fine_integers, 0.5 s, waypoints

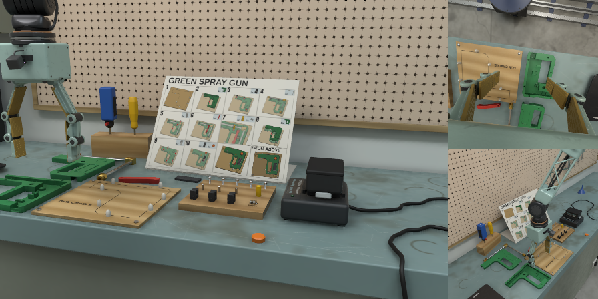R 698 230 117, -1 -2 -100, 0 100 -2, 134. Camera -65 -394 349, 94 25 -24, 26 -97 1
69792,22986,11679,-15,-31331,269,13386

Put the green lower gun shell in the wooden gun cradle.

70794,28450,7166,0,-31416,1,13386
